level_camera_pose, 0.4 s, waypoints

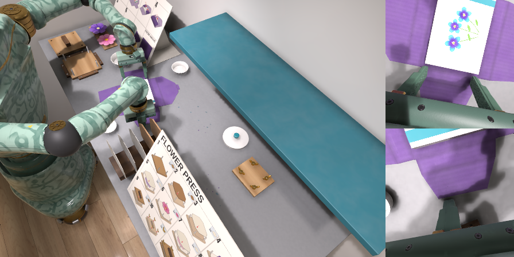R -158 855 570, 2 100 -7, 94 0 33, 0. L -219 847 832, 9 95 -29, -95 -1 -32, 84. Base. Camera 870, 4 83 55, 100 -5 0
R460714393502600493594500533000 L445712458509595471405499468084 B500500500

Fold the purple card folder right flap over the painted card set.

R460715395503600494594499533000 L445714458
